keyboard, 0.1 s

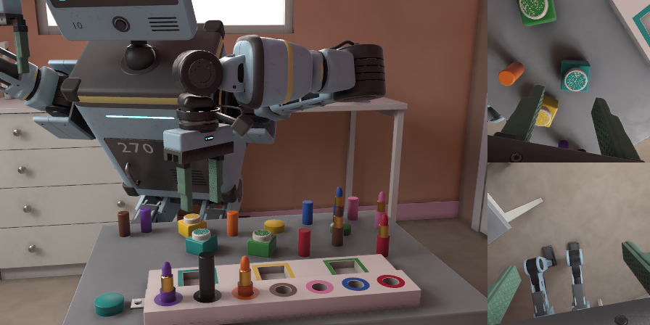R -463 44 904, 0 100 0, -98 0 22, 110. L -73 256 759, 0 100 -1, -70 0 -71, 52. Base. Camera 346, 0 25 97, 100 1 0

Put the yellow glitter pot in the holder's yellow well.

L> a7 f9 w18 e3
